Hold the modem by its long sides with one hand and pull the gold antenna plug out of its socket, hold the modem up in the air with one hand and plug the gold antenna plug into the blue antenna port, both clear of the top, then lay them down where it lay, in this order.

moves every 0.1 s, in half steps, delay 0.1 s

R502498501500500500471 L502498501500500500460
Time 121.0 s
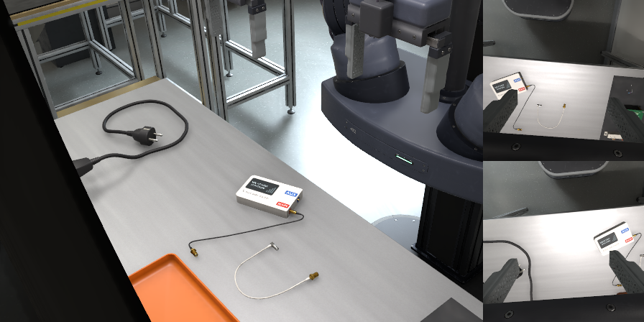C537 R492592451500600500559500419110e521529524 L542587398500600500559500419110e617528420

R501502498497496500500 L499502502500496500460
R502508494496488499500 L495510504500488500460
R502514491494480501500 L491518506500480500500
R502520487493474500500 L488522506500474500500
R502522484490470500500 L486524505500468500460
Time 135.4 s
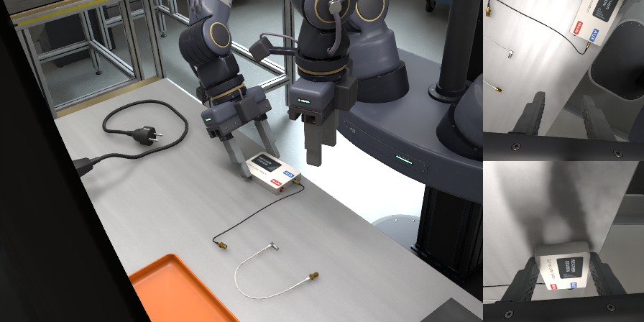C537 R499643436535586463573500568059e490550522 L522617408501600499549501587044e592528425

hold
hold
hold
hold
hold
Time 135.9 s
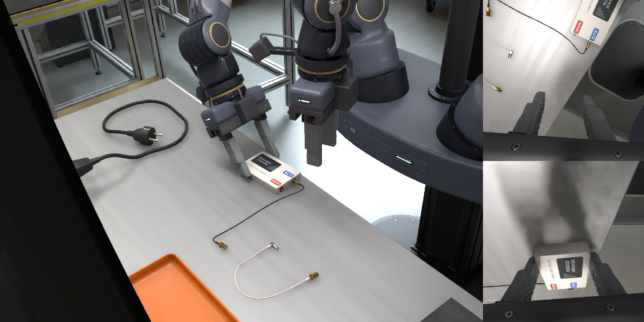C537 R499643436535586464573500568059e490550522 L522617408501600499548501587044e592528425

hold
R500498490500496500500
R499498477500490500500
R501498466500482500500
R498498459500478500500
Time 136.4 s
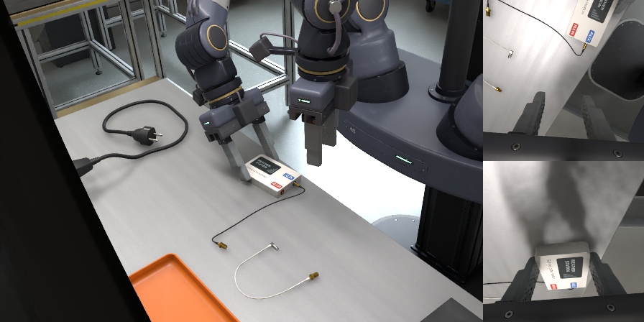C537 R498643433536587466570499572059e489551520 L522617408501600499548501587044e592528425

R499498454500476500500
R497498453497474500500
R499498462497478500500
R499498472500484500500
R500498480500490500500
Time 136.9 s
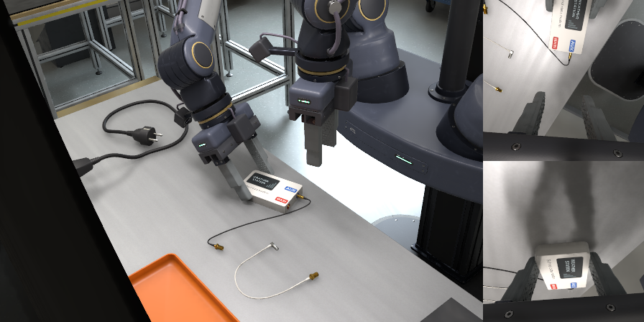C537 R497643421543586474552500586059e485560507 L522617408501600499548501587044e592528425

R501500486500492500500
R500498493
hold
hold
hold
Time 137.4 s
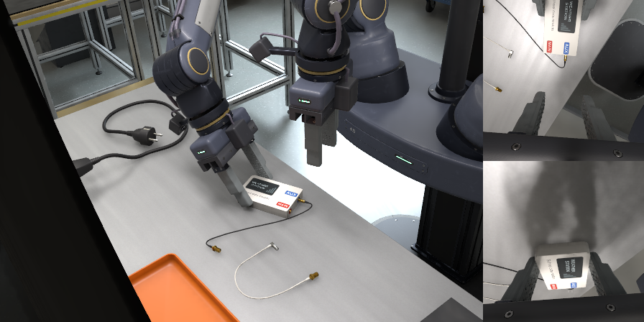C537 R497643419544586476549499587059e485562504 L522617408501600499548501587044e592528425

hold
hold
hold
R502500501
R502500501500500500522
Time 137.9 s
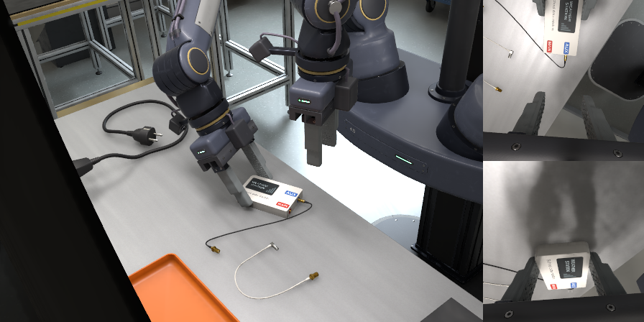C537 R497643419544586476549499587059e485562504 L522617408501600499548501587044e592528425

hold
hold
hold
hold
hold
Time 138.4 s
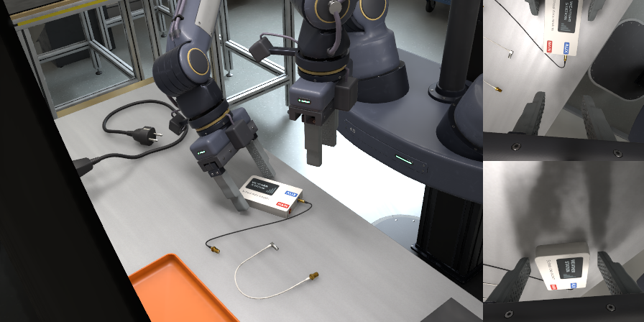C537 R497643419544586476549499587081e485562504 L522617408501600499548501587044e592528425

R500496500
R499484502
R496466505
R494448505
R491436506
R490424507
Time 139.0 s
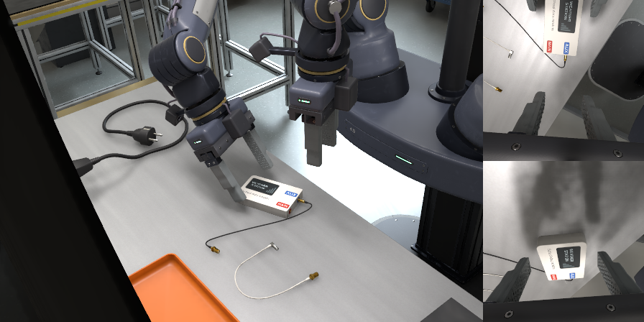C537 R496637420544586476549499587081e486560506 L522617408501600499548501587044e592528425

R488422509
R488432509
R492448507
R498470503
hold
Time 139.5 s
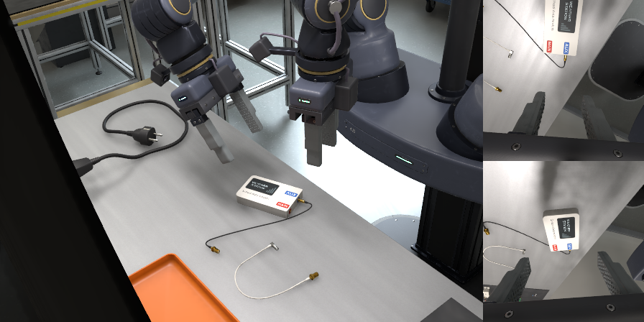C537 R493619422544586476549499587081e490553510 L522617408501600499548501587044e592528425

hold
hold
R502498501
hold
hold
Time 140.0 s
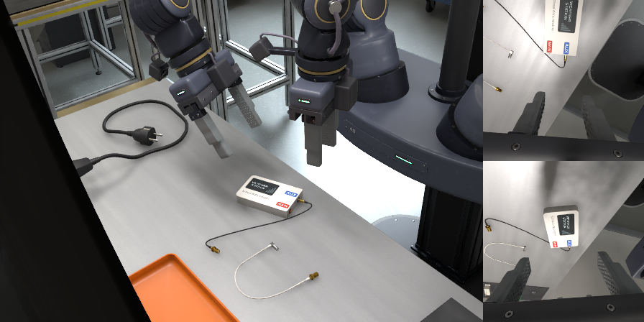C537 R493618421544586476549499587081e490554509 L522617408501600499548501587044e592528425

hold
hold
hold
hold
hold
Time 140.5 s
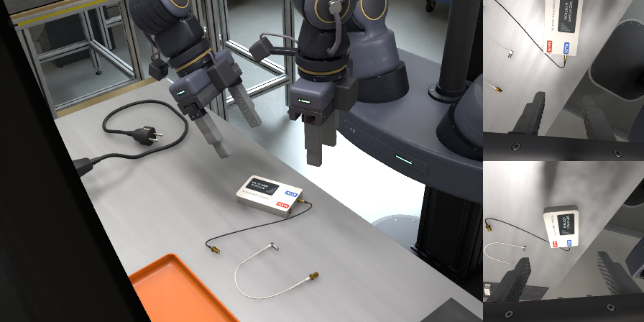C537 R493618421544586476549499587081e490554509 L522617408501600499548501587044e592528425

done
